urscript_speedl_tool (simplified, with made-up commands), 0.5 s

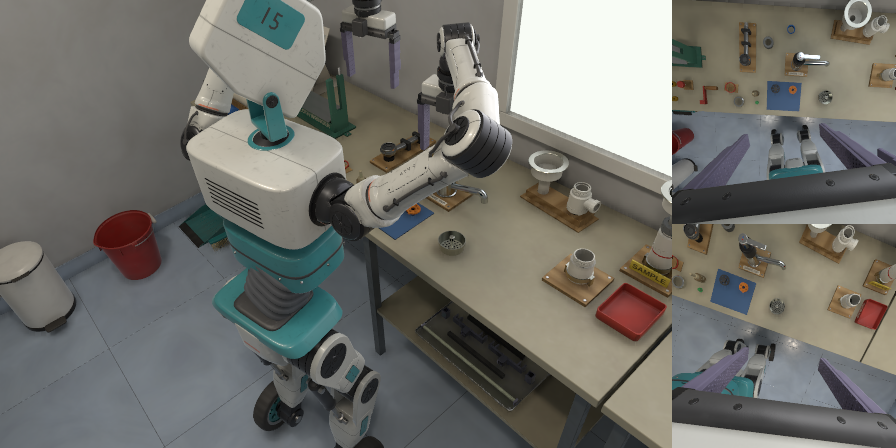R 179 703 990, 0 100 0, 77 0 -64, 128. L 20 638 1260, 0 100 0, 77 0 -64, 128. Base. Camera 1133, -8 67 74, 99 11 0

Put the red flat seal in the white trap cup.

right: speedl(in_tool([0.002, 0.000, 0.000, 0.00, 0.00, 0.00]), a=5)
right: rq_move(0)
left: speedl(in_tool([-0.001, -0.002, -0.001, 0.00, 0.00, 0.00]), a=5)
left: rq_move(0)
set_base([-0.006, 0.000, 0.006])
